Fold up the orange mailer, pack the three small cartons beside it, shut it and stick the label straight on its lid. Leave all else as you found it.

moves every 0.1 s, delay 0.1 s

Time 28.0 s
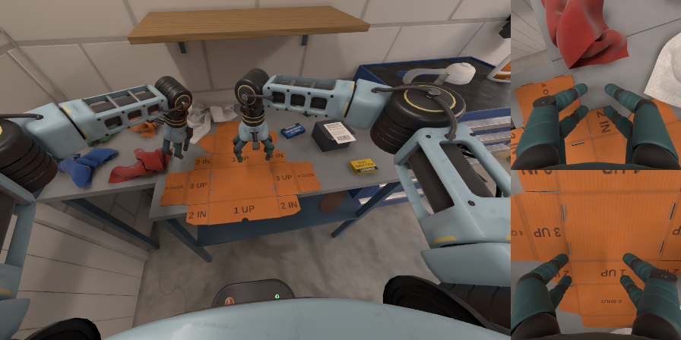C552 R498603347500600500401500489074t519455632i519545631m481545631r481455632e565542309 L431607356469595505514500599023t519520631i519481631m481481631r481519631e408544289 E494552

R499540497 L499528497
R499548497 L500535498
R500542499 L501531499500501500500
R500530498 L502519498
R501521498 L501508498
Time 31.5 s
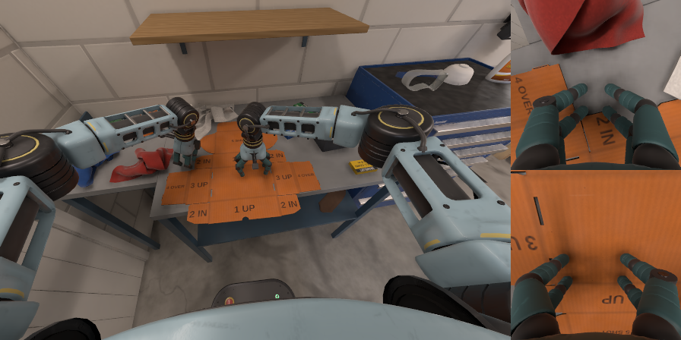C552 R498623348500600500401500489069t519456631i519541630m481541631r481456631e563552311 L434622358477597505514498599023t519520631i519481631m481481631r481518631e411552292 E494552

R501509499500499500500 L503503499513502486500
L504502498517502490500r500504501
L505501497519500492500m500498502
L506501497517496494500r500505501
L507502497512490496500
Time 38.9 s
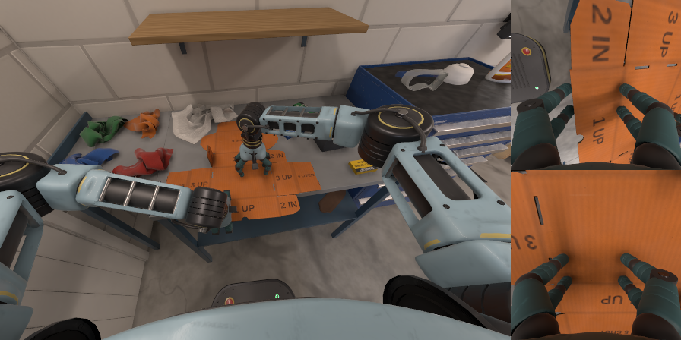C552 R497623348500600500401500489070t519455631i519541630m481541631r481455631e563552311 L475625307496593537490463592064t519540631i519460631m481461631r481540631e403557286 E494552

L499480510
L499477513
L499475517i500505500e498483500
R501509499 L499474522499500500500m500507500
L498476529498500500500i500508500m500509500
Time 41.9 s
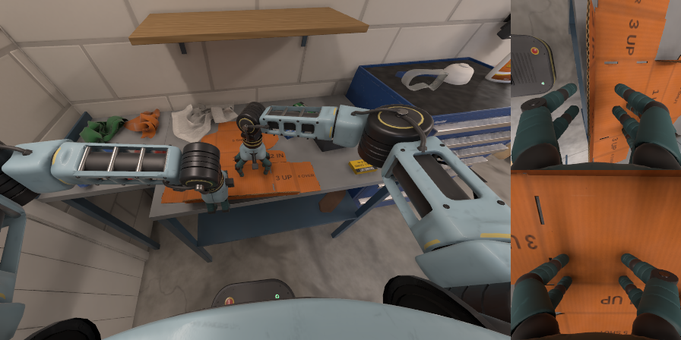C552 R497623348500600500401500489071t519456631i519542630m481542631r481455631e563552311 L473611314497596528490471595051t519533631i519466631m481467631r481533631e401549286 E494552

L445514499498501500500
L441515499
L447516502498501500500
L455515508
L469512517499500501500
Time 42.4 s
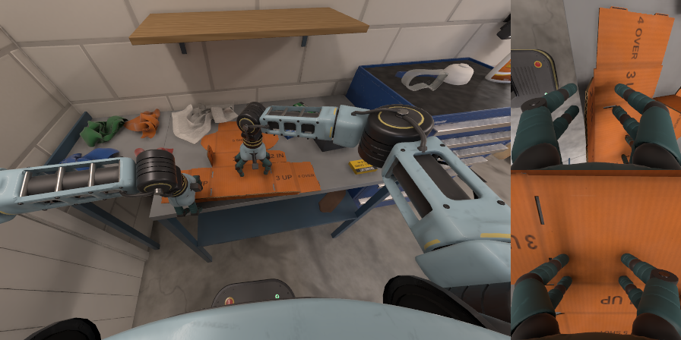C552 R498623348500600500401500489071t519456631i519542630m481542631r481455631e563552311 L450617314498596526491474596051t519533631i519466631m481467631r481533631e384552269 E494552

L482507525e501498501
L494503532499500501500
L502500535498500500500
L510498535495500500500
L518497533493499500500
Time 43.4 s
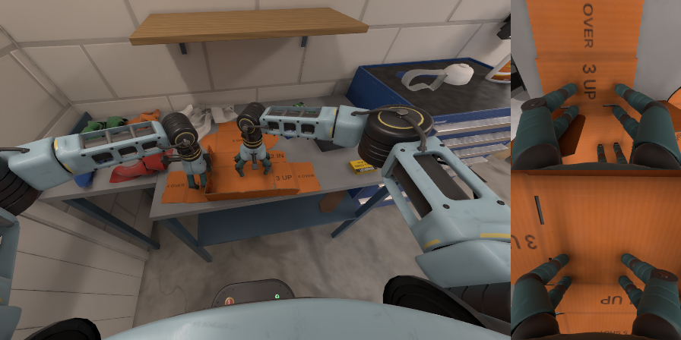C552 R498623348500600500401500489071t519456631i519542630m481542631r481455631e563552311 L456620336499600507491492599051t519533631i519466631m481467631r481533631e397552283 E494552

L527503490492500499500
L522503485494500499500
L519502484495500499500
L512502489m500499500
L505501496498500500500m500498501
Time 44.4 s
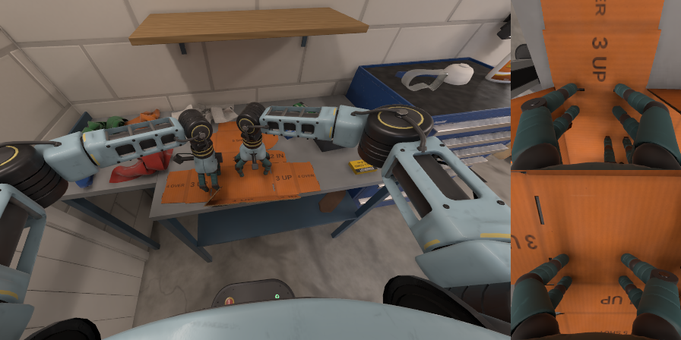C552 R497623348500600500401500489071t519456631i519542630m481542631r481455631e563552311 L461620334500600497491503600051t519533631i519466631m481467631r481533631e405554288 E494552

L468490503506500501500m500499500
L471479499m500501500
L476467496
L482456496
L486454496
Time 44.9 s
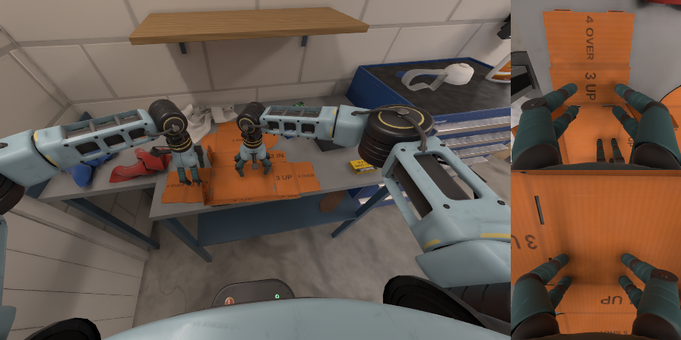C552 R498623348500600500401500489071t519456631i519542630m481542631r481455631e563552311 L449611335500600504491496600051t519533631i519466631m481466632r481533631e395549281 E494552

L492466497
hold
hold
hold
hold
hold
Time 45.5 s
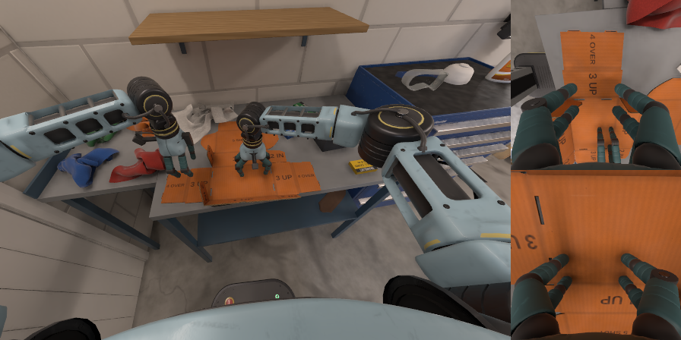C552 R498623348500600500401500489071t519456631i519542630m481542631r481455631e563552311 L446600334499600503491497600051t519533631i519466631m481467632r481533631e392545278 E494552

R501495499 L506499500500492500500t500502500i500498500m500498499r500502500
R502481499500498500500 L512498500500484499500t500503500i500497500m500497499r500503500
R504472499502492500500t500501500i500500501m500500501r500502500 L516496499500478499500
R506470497503484500500i500498500m500498500 L517495497500477499500t500502500i500497500m500497500r500503500
R508474496504479500500t500505500i500492500m500492500r500507500 L517495496500477500500
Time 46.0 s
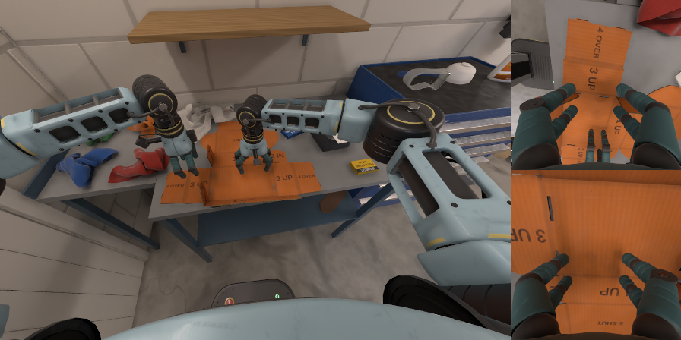C552 R498616347500600501401500483071t519456631i519543631m481543631r481456631e565549310 L450599333500600503471497596056t519536631i519464631m481464631r481535631e394544278 E494552

R509476496504477499500t500503500i500498500m500498500r500503500 L517496498500478500500t500502500i500498500m500498500r500503500
R512478496503477499500t500506500i500492500m500493500r500508500 L517497499500478499500e510495508
R516479495503477499500t500502500i500499500m500499500r500502500 L517497499500477499500t500503500i500498500m500498500r500503500
R522481493504478499500i500501500m500501500r500499500 L517498499499477499500t500502500i500498500r500502500
R528481490504478498500i500502500m500501500r500499500 L517499499499477499500t500502500i500497500m500497500r500502500
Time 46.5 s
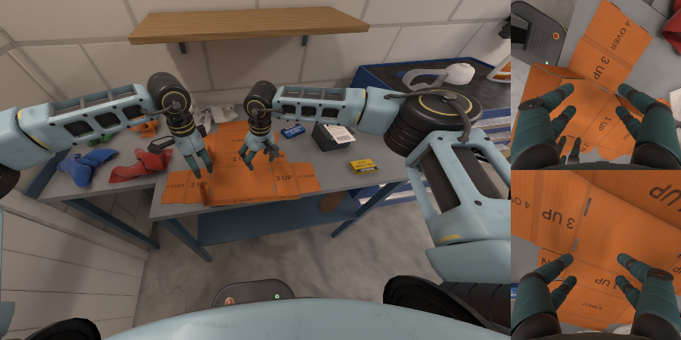C552 R504606345499600507414503449059t519461631i519537631m481537631r481463631e572544309 L457598333499600503439498579061t519539631i519462631m481462631r481539631e398543282 E494552

R531483487504478498500 L517500500500478499500m500498500
R532485486503477498500t500501500i500498500m500498500r500502500 L516500500500478500500t500502500i500497500m500497500r500502500
R533489483503477497500t500505500i500492500m500493500r500507500 L516501500500478500500t500502500i500498500m500498500r500502500
R533492481504478496500t500501500i500499500m500499500r500501500 L516501501500477500500t500503500i500498500m500497500r500503500
R533496479504478496500t500505499i500493499m500493499r500507499 L516502501500477499500t500502500m500498500
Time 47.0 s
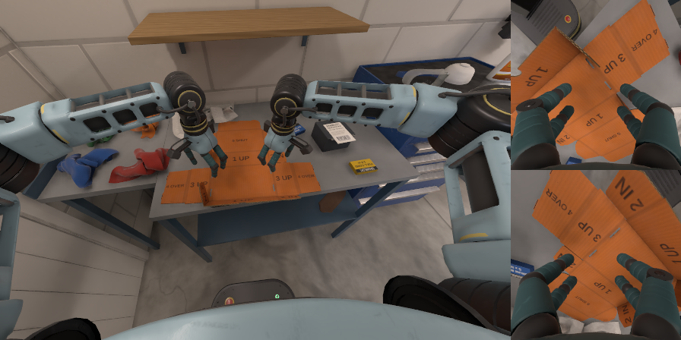C552 R517599340498599514438510422055t519464631i519535631m481535631r481465631e587540303 L464598334499600501415499553066t519541631i519459631m481459631r481541631e403542286 E494552

R532500477503478496500t500501500i500501500m500501500r500499500 L516502501500477499500t500502500i500498500m500498500r500503500
R531502476503478495500m500501500r500499500 L516503501500478499500i500498500
R530503476503478495500t500500501i500501500m500501500r500499500 L516503502499478500500t500502500i500497500m500498500r500502500
R528502477504478495500 L516503502499478500500m500498500r500502500
R527502477504478495500i500499500m500499500r500501500 L515504501500478500500
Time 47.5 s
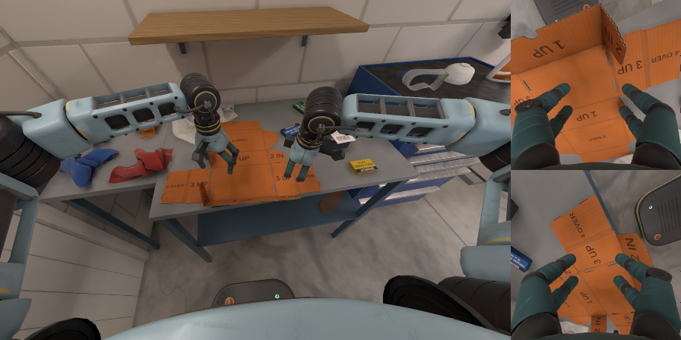C552 R532599330499598520469518407053t519465631i519534631m481535631r481465631e602541293 L472599335499600500402499520072t519544631i519456631m481457631r481544631e409543290 E494552

R526502477504478495500t500504499i500493499m500493499r500507499 L514506501500478499500
R524503478503478495500t500501500i500499500m500499500r500501500 L513512501500480499500
R519511482503480496500 L510526501500487499500
R514523486502484497500r500498501 L506541500
R506540492501491498500e505511494 L502546500
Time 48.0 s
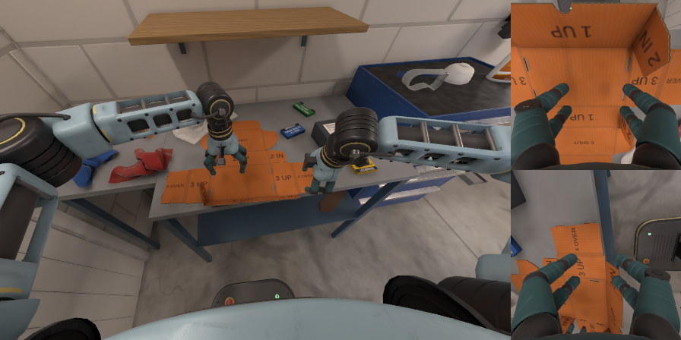C552 R542602321497597525503526403049t519467631i519532631m481532631r481468631e614544281 L478606336500600499400500491073t519544631i519455631m481456631r481545631e414545293 E494552

R496551498e495511510 L500543499e503516503
R482543505 L499533498501500500500
R471526509 L499524499
R474511507 L499518499
R485503503 L499514499
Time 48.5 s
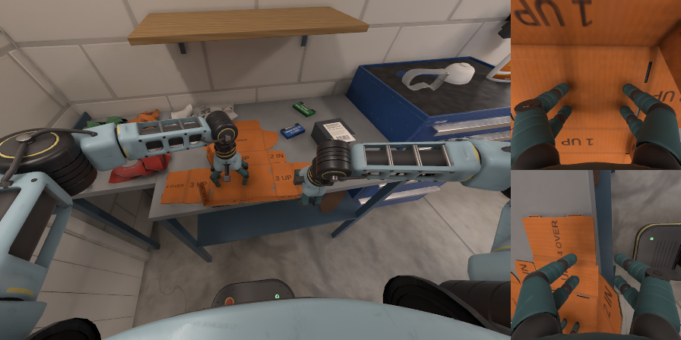C552 R537619322498597525509525404050t519467631i519533631m481533631r481467631e611548286 L478623336500600500400500490073t519545631i519455631m481456631r481545631e416552293 E494552

L499512499
hold
hold
hold
Lt500500501m500498501
hold
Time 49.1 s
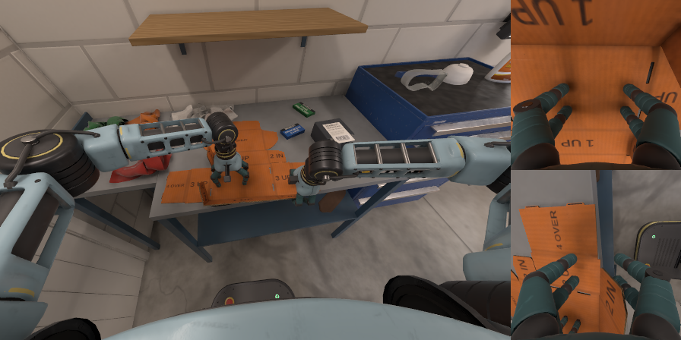C552 R535620324497597526509526404050t519467631i519533631m481533631r481467631e608549290 L478623337500600500400500490073t519545631i519456631m481456631r481545631e417553295 E494552

Li500499501r500499501
hold
hold
R499500501
R498500502 Li500498500m500497500
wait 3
R498500512500499500500
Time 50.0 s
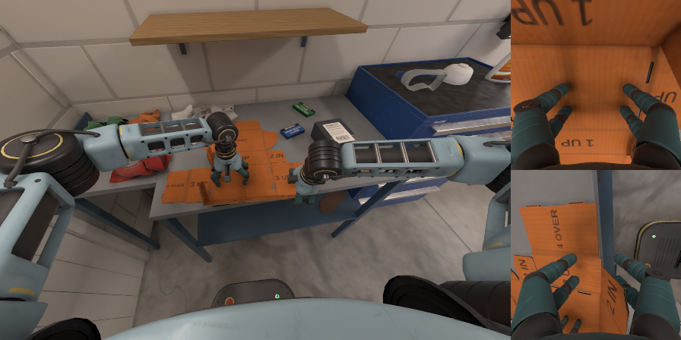C552 R535620324497597526508526404050t519467631i519533631m481533631r481467631e607549291 L478623337500600500400500490073t519545631i519455631m481456631r481545631e417553295 E494552

R497500524500499499500 Li500498501
R494500533499499499500
R490499535498500499500 Lm500497500r500499500
R483498533495500499500m500499500
R477497530493500499500m500497500e468497524
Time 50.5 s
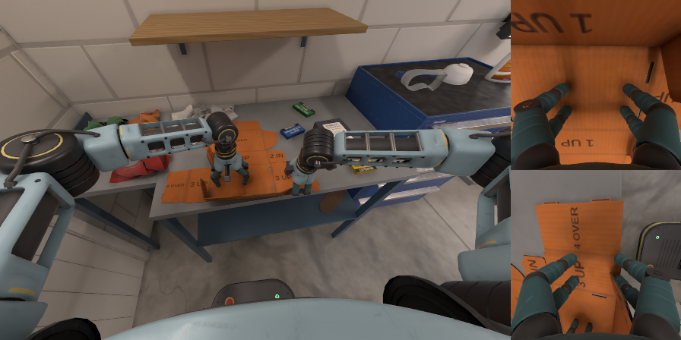C552 R533620334498597524510524403050t519467631i519533631m481535631r481467631e603549295 L478623337500600500400500490073t519545631i519455631m481456631r481545631e417553295 E494552

R470498523491500499500e465497524 Lt500501500m500496500
R466499516490500500500e462500523
R464501506489500500500m500497500e462502520
R465503498488500499500 Li500497501
R470504490489500499500m500498500
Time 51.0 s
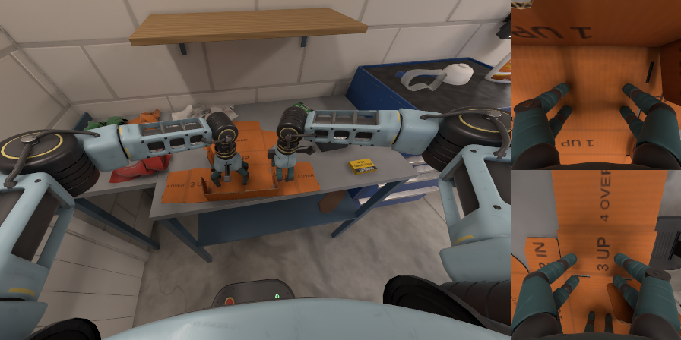C552 R520619343499600509510510401050t519467631i519533631m481533631r481467631e587548305 L478623337500600500400500490073t519545631i519455631m481455631r481545631e417553294 E494552

R475503485491501499500 Lt500501501
R481503482494501499500
R485503482495500500500 Lm500501501
R490502487m500502500 Lm500503500
R496501495
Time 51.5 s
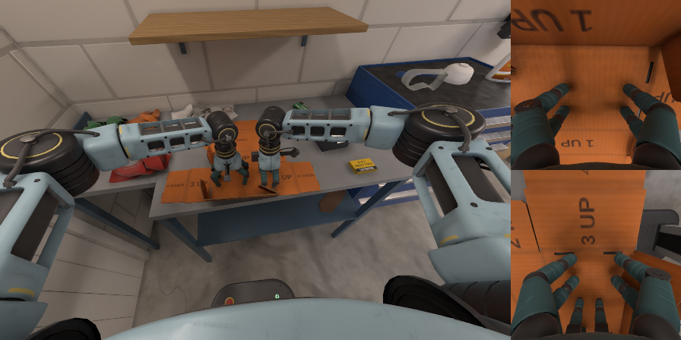C552 R509620336501600496510496401050t519467631i519533631m481530631r481467631e578549309 L478622337500600500400500490073t519545631i519455631m481452631r481545631e417552294 E494552

R505500508
R513499518m500503501 Lm500503500
R520497522503500500500 Lm500502500
R524496520506500500500m500503501
R528494514507500500500m500502500 Lt500502500i500496500
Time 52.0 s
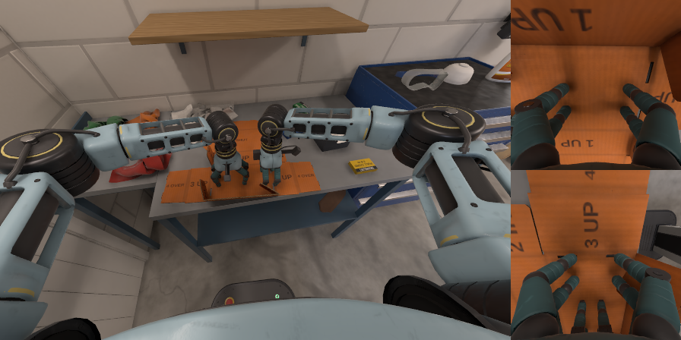C552 R512620339500600496510496401050t519467631i519533631m481533631r481467631e579550308 L478622337500600500400500490073t519545631i519456631m481455631r481545631e417552294 E494552

R531490509506500500500m500500499
R529479504
R524467501
R518457499
R513453499500500500500
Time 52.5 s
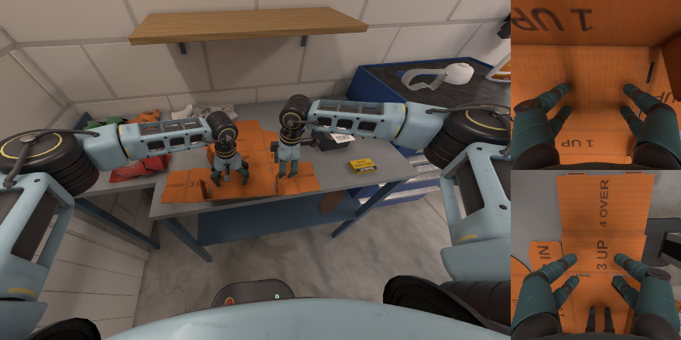C552 R525612343500600503510504401050t519467631i519533631m481533631r481467631e590546303 L478622337500600500400500490073t519545631i519456631m481455631r481545631e417552294 E494552

R508466499 Lr500498501
hold
hold
Li500495501
hold
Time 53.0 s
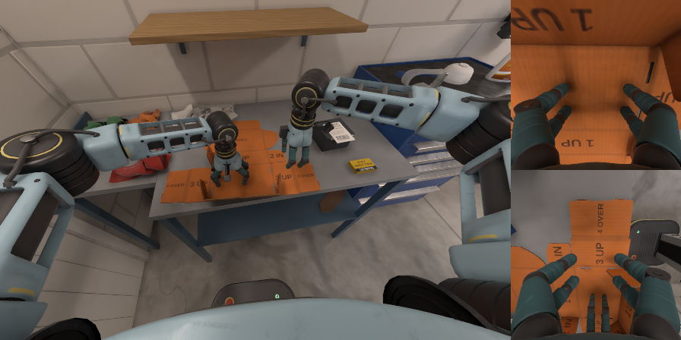C552 R529600343499600504510504401050t519467631i519533631m481533631r481467631e594542301 L478622337500600500400500490073t519545631i519456631m481455631r481545631e417552294 E494552

R499500500
hold
Li500495500
Lm500499500
R499501500
Li500494500
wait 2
R506502512500497495500t500505500i500495500m500495500r500505500e494495503
R513504523501494491500t500510500m500490500r500510500
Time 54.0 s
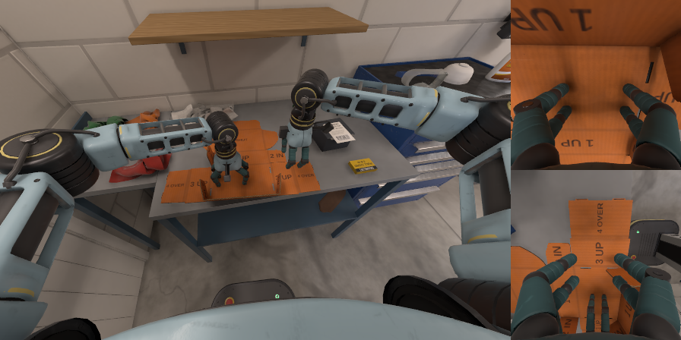C552 R529600343500600504511504401050t519467631i519533631m481533631r481467631e594542301 L478622337500600500400500490073t519545631i519455631m481455631r481545631e417552294 E494552

R516507531501491488500t500505500m500495500r500505500
R516511533502490488500t500505500i500490500m500491500r500506500
R514517536502490487500t500506500i500495500m500495500r500506500
R512521539502490487500i500495500
R509525540502491487500t500502500m500499500r500503500
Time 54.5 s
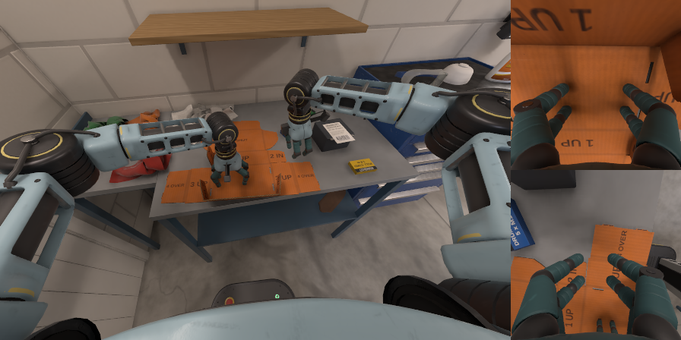C552 R536605357517598506525502403030t519477631i519524631m481523631r481476631e586541305 L478623337500600500400500490073t519545631i519455631m481455631r481545631e417553294 E494552

R507526536502491488500t500506498i500489498m500490498r500510497
R504519524502493491500t500502500i500497500m500497500r500502500
Rt500506498i500494498m500493498r500508497 Lm500499501
R500503504t500499501i500502501m500502501r500498501 Li500494501
R500501501501500500500
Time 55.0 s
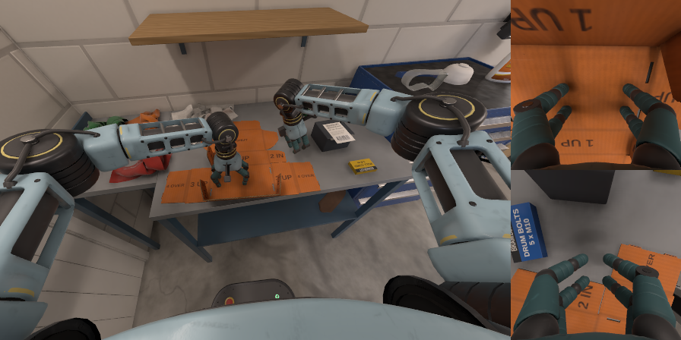C552 R539613368529595510535499406018t519483630i519517630m481517630r481484630e575545309 L478623337500600500400500490073t519545631i519455631m481455631r481545631e417552294 E494552

Rt500497501 Lr500498500
R499503501
R499513501 Lt500503500i500494500m500499500
R499523500
R498526500501500501500
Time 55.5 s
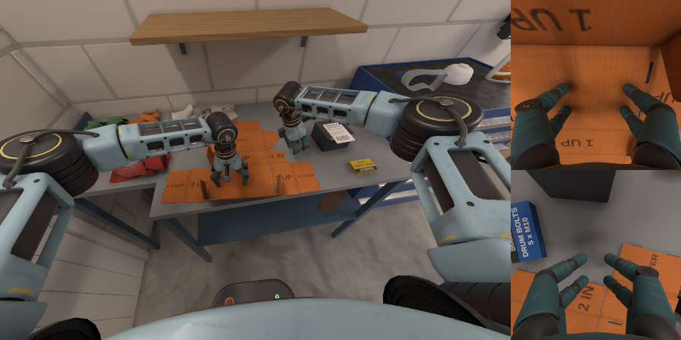C552 R539615369529595511535500406023t519480631i519519631m481519631r481481631e575546309 L478623337500600500400500490073t519544631i519455632m481455632r481545631e417553294 E494552

R496522500
R493515500
R491508499500500500500
R490504499
R490504499 Lt500504501r500499501
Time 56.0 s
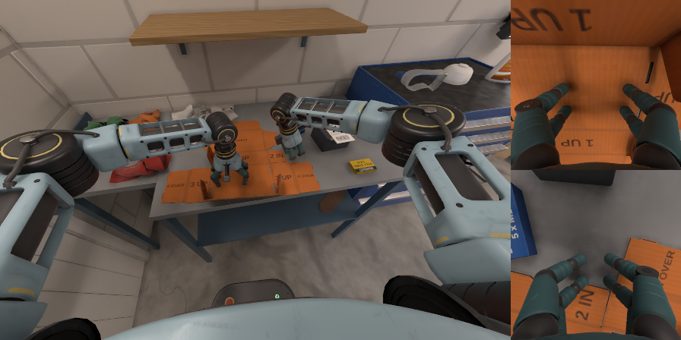C552 R536622369529595511535501406023t519480631i519519631m481519631r481481631e573550310 L478623337500600500400500490073t519544631i519455631m481455631r481545631e417553295 E494552

R493504500r500499500
R495504500500500501500m500502501 Li500494499m500499499
R496505500499499508500r500498500
R497505500499499515500 Lt500502500i500497500m500500499
R498505499503499519500r500497501 Lt500497500i500505500m500506500r500493500
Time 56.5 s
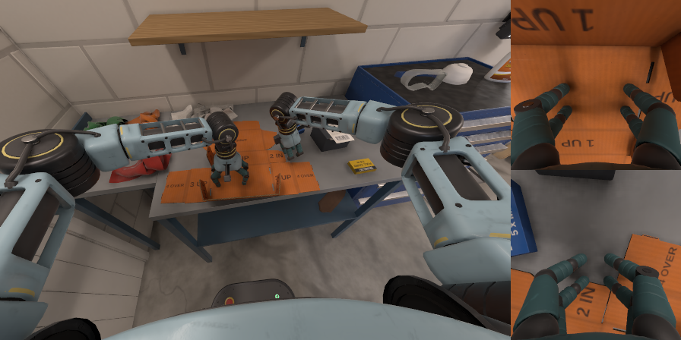C552 R535622369524597511534502406023t519480631i519519631m481519630r481482631e572550310 L478623337499600500400499490073t519546632i519456631m481456631r481546631e417553295 E494552

R498504499507499518500 Lt500492499i500511500m500512500r500487499
R497502498513498515500m500502502r500496501 Lt500492500m500511501r500487500
R496501497516499512500 Lt500493500i500507501m500508501r500490500
R495501496516502510500 Lt500496501i500505501m500504501r500494501
R494502496514507507500r500495501 Lt500497501i500503501m500502501r500497501
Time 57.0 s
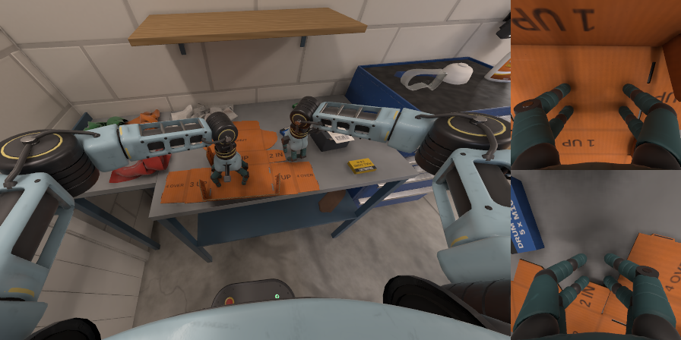C552 R535622368500597526533524409023t519480631i519519631m481519631r481482631e587551305 L478623337500600501400500490071t519544631i519458631m481458631r481543631e416553295 E494552

R493502497509513504500m500503502 Lt500498500i500502500m500501500r500498500
R492502497504518502500e497498502 Li500501500r500499500
R493501497501520501500m500505502e491497505 Lt500499500m500500501
R495500497500521500500r500494502 Li500500501m500499501r500500501
R497499497500522500500m500506502r500498501
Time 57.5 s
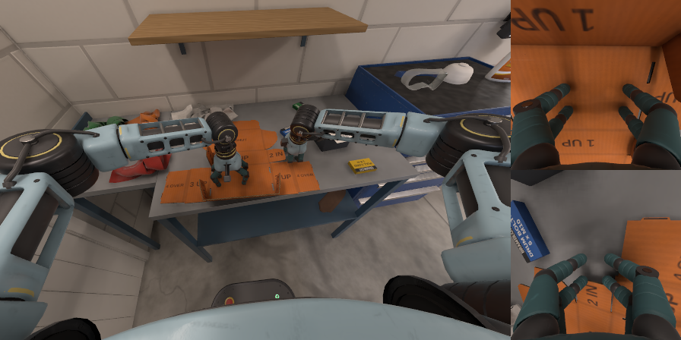C552 R535621367503594535509535407023t519480631i519519631m481517631r481479631e591550303 L478623337500600501400500490071t519544630i519457630m481458631r481543631e416553295 E494552

R498498496500523500500m500506501r500502500
R498497496500523500500m500506501r500503499
R497496497499522501500m500506501 Li500499500
R496496499493516502500 Lm500498500r500501500
R495496501487509504500m500505500
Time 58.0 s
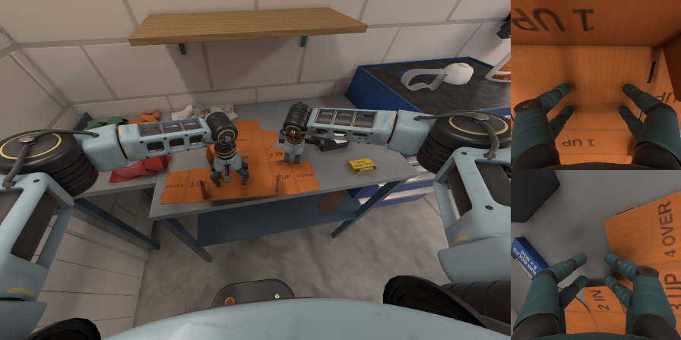C552 R536621365515594531477534409023t519480631i519519631m481520632r481480631e588550305 L478623337500600501401500490071t519544631i519457631m481458631r481543631e416553294 E494552

R494497503482504506500 Lt500500501
R493497504480501507500 Li500499501
R492497504481497506500
R490496503485492504500
R487494503491487502500m500505501
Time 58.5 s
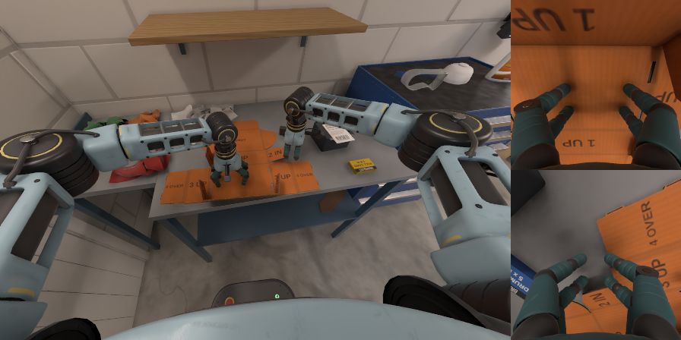C552 R535619366508600504473506404023t519480631i519519631m481519631r481480631e581552307 L478623337500600500401500490071t519545631i519458631m481458631r481544631e416553294 E494552

R485493503496482501500
R482492503499480500500
R480491503500480500500 L498512498
R473490501501484500500m500499500
R465491499500488500500m500498500
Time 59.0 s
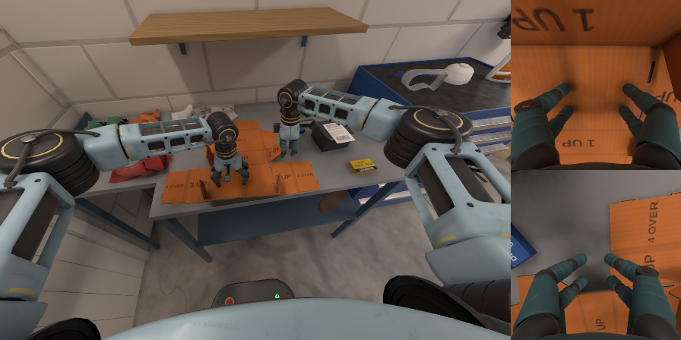C552 R529616366507600500501500400023t519480631i519519631m481525632r481480631e575551309 L478623337500600500401500490071t519544631i519457631m481458631r481543631e417553294 E494552

R460495497m500496500r500501500
R459500497
R463508497m500497499
R469515497m500497499
R476520498
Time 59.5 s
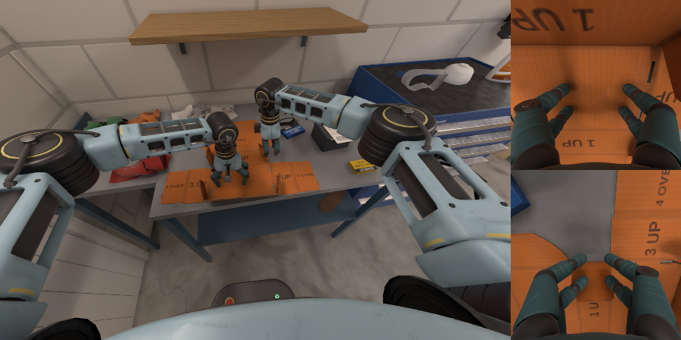C552 R512615365507600500509500400023t519480631i519519631m481521631r481481631e563551311 L478623337500600500401500490071t519544631i519457631m481458631r481543631e417552294 E494552

R482521499
R490515499m500499500
R497505500501500500500
R504495500r500499500
R512485501
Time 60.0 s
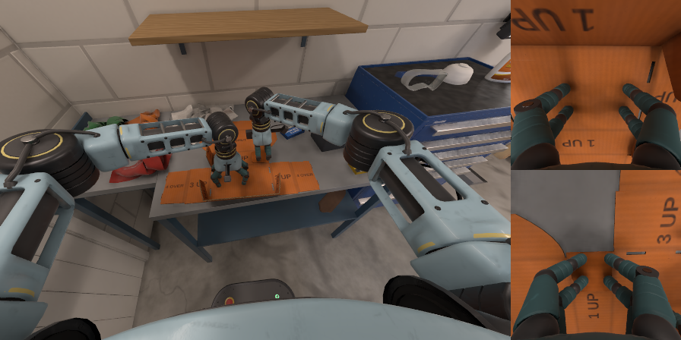C552 R507621365507600501509500400023t519480631i519519631m481519631r481481631e556555311 L478623337500600500401500490071t519544631i519457631m481458631r481543631e417553294 E494552

R522479502
R530480503m500501500
R534488504
R534494504
R524498502
